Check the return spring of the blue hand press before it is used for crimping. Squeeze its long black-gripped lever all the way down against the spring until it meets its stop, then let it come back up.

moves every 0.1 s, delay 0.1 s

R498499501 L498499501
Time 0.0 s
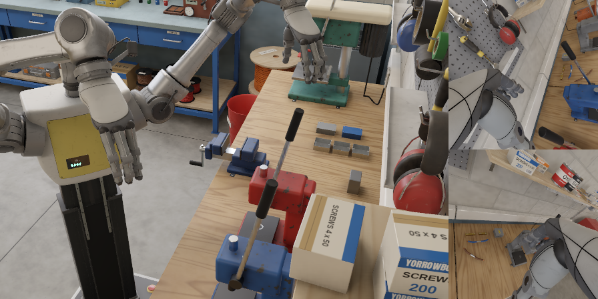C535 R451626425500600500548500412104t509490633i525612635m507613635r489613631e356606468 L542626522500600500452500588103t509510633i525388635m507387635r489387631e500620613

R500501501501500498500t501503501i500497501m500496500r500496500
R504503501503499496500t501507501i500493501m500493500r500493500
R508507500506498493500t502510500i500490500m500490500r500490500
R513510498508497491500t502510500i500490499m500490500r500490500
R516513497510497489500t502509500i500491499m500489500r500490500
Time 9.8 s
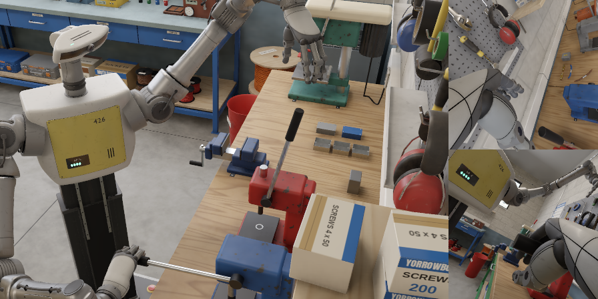C535 R432753472513566574528426561020t516532634i525568635m506568635r488569631e346752456 L542626522500600500452500588103t509510633i525388635m507387635r489387631e500620613

R499491499504501503500t500499500i499498500m500501500r500499500
R499481499506501504500t499496500i499502500m500505500r500504500
R499469499508501505500t499492500i500507500m500508500r501506500
R499461498510501507500t498490500i500512500m500510500r501511500
R501454498513502509500t498489500i500515500m500511500r501514500
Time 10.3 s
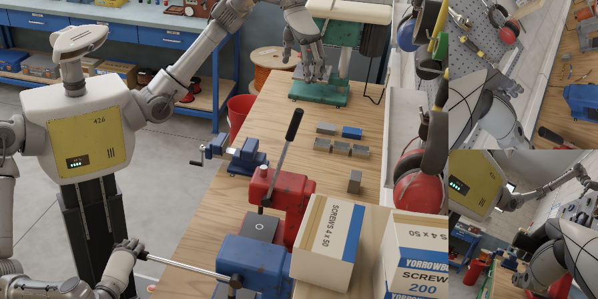C535 R432744472510561579533423555031t515527634i525574635m506575635r489574631e346751455 L542626522500600500452500588103t509510633i525388635m507387635r489387631e500620613

R503449499515504511500t498489499i499516499m500511500r500516499
R506448499517505512500t498489500i499515499m500511500r500515499e501488490
R509447499517505513500t498490500i499514499m500510500r500509500
R513449498517505513500
R516450496517506512500r500500501
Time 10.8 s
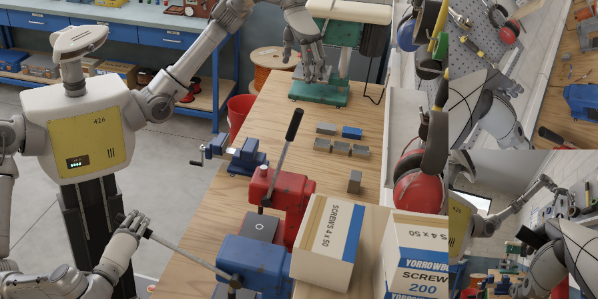C535 R436719472505542591552421533070t512510634i524601634m507592635r489595631e346745450 L542626522500600500452500588103t509510633i525388635m507387635r489387631e500620613

R519451495516507512500i500498501
R521452495516508512500i500495501e506484490
R524454495515508512500i500493501e506481489
R527455494515509513500i501493501
R531458494514510513500i501494501
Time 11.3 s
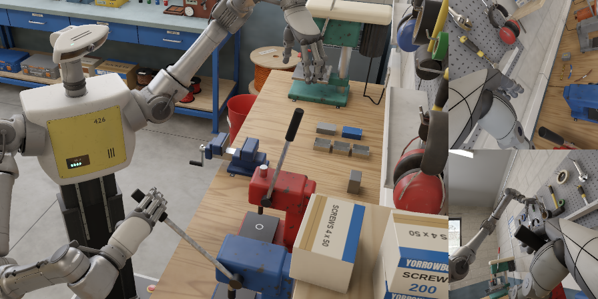C535 R448694470510520598571430507072t512508634i524599635m507593635r489594631e350737445 L542626522500600500452500588103t509510633i525388635m507387635r489387631e500620613

R533460493514510513500i501494501
R537462492513510513500
R540464490512511513500i500496501e513466487
R543467490512512513500i500497500e514461486
R545470489511513513500i500498500
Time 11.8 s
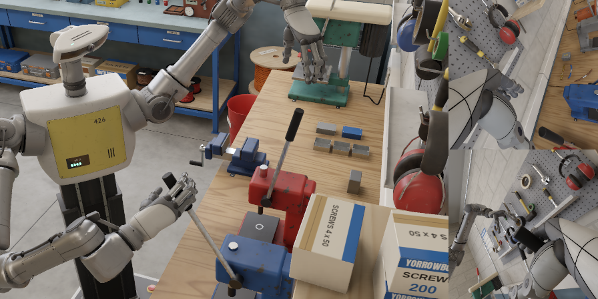C535 R468675466523504597585451482069t512508634i525593636m507593635r489594631e356723439 L542626522500600500452500588103t509510633i525388635m507387635r489387631e500620613

R547474488511513514500
R548477488510513514500
R550481488509513514500
R550485487508513514500i500501500
R545489488507512513500
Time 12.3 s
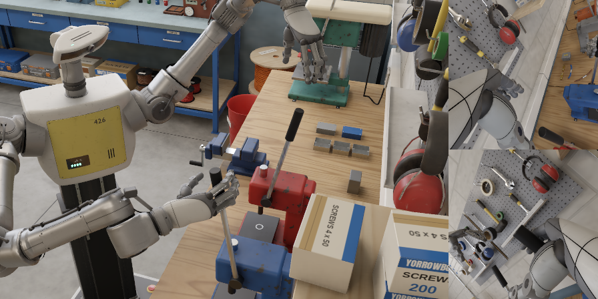C535 R495665459542497591588477459068t512508634i525592636m506593635r489594631e366700434 L542626522500600500452500588103t509510633i525388635m507387635r489387631e500620613

R539492490505511511500e524450506
R531495492504509509500
R524496494503508508500
R518498496502506506500
R515498496502505505500
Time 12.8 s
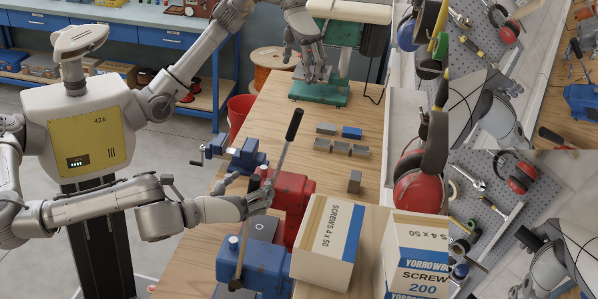C535 R514663454555499584584496445069t512508634i525594635m506593635r489594631e377679437 L543626522500600500452500588103t509510633i525388635m507387635r489387631e500620614

R514499497502504504500
R514499496501504504500
R514498492
R511498486
R500499477501501500500
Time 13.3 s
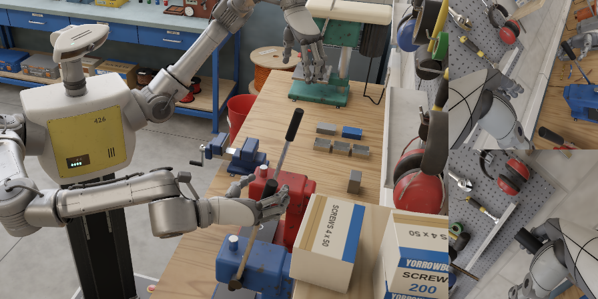C535 R522664451559502581581502441069t512508634i525593636m506593635r489594631e384673441 L542626522500600500452500588103t509510633i525388635m507387635r489387631e500620614

R489499469
R476498463
R467498461e486508493
R460497461e480505490
R456497463e476506489
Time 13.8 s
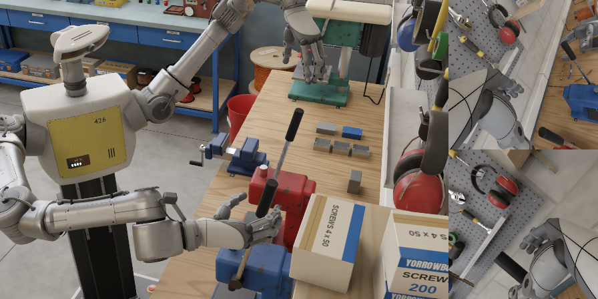C535 R514664433559501581580503441069t512508634i525593636m506593635r489594631e383678440 L542626522500600500452500588103t509510633i525388635m507387635r489387631e500620613

R454497464e475505489
R453498466
R457498470
R463498476
R471498482
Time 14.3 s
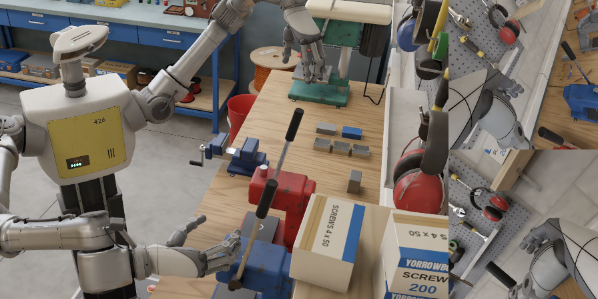C535 R493663415560501580580503440069t512508634i525593636m506593635r489594631e368681434 L542626522500600500452500588103t509510633i525388635m507387635r489387631e500621613

R479498488
R488499495
R495499499
hold
hold
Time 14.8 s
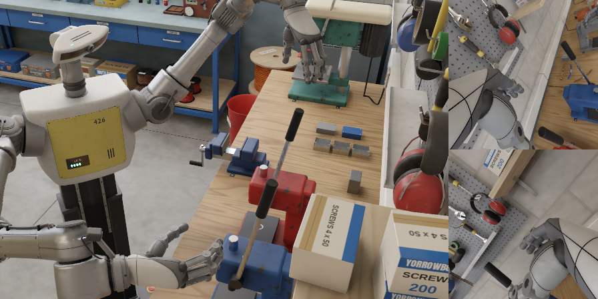C535 R486663410559501581580503441069t512508634i525593636m506593635r489594631e363682432 L542626522500600500452500588103t509510633i525388635m507387635r489387631e500621613

hold
hold
hold
hold
hold
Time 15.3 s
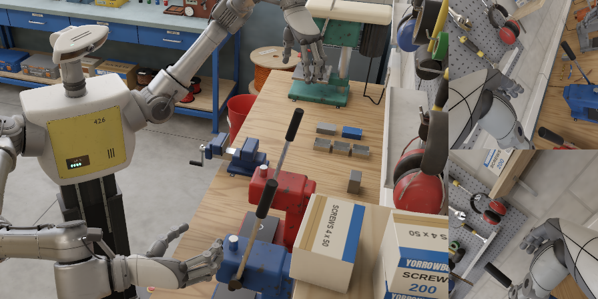C535 R486663410559501581581503441069t512508634i525593636m506593635r489594631e363682432 L542626522500600500452500588103t509510633i525388635m507387635r489387631e500621613

hold
hold
hold
hold
hold
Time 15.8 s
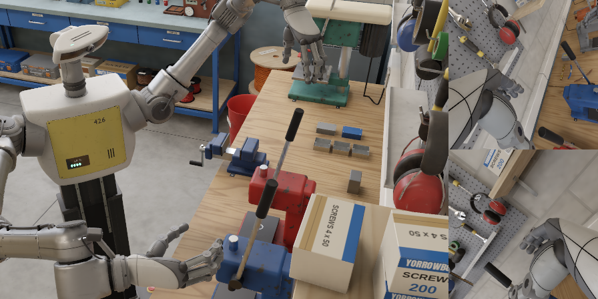C535 R486663410559501581581503441069t512508634i525593636m506593635r489594631e363682432 L542626522500600500452500588103t509510633i525388635m507387635r489387631e500621613

done
